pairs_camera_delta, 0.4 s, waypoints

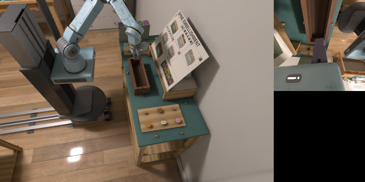R -7 -216 988, 3 55 84, -89 39 -23, 0. Base. Camera 1670, 4 -55 -83

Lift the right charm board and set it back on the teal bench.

position x=+4 y=+66 z=-24 rotation rx=-0.3 ry=+12.2 rz=+22.3 grip=+1 | base forward=+0 left=+0 turn_left=+0.0
